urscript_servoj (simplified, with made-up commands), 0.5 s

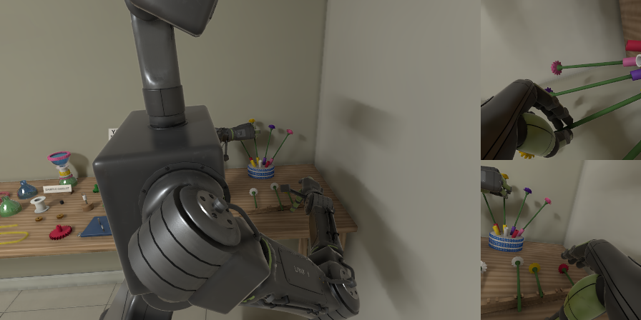R joints 45 -8 -74 69 57 -19 10, 405 316 116, -11 65 -75, 56 67 49, 96, tips 15 -12 123, 21 106 124, 4 106 125, -13 107 122, -28 104 102. L joints -10 35 62 81 -89 43 50, 352 758 211, 56 79 -26, -83 51 -23, 3, tips 15 -36 124, 24 -54 126, 6 -56 125, -10 -41 62, -22 -40 56. Torso joints 456. Base. Camera 63 -461 637, 16 90 -41, 98 -19 -4
right: servoj([0.7774, -0.1350, -1.2830, 1.1996, 0.9971, -0.3358, 0.1700])
right: rq_move(0)
right: set_thumb([0.015, -0.012, 0.123])
right: set_index([0.021, 0.106, 0.124])
right: set_middle([0.004, 0.106, 0.125])
right: set_ring([-0.013, 0.107, 0.122])
right: set_little([-0.028, 0.104, 0.102])
left: servoj([-0.1715, 0.6122, 1.0815, 1.4132, -1.5579, 0.7524, 0.8653])
left: rq_move(246)
left: set_thumb([0.015, -0.036, 0.124])
left: set_index([0.024, -0.054, 0.126])
left: set_middle([0.006, -0.056, 0.125])
left: set_ring([-0.010, -0.041, 0.062])
left: set_little([-0.022, -0.040, 0.056])
set_torso([0.456])
set_base([0.000, 0.000, 0.0000])

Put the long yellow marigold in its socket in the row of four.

left: servoj([-0.1578, 0.5922, 1.0726, 1.3926, -1.5423, 0.7489, 0.8175])
left: rq_move(255)
left: set_thumb([0.016, -0.038, 0.123])
left: set_index([0.024, -0.052, 0.125])
left: set_middle([0.006, -0.054, 0.124])
left: set_ring([-0.010, -0.041, 0.063])
left: set_little([-0.021, -0.040, 0.056])
set_base([0.000, 0.000, 0.0001])
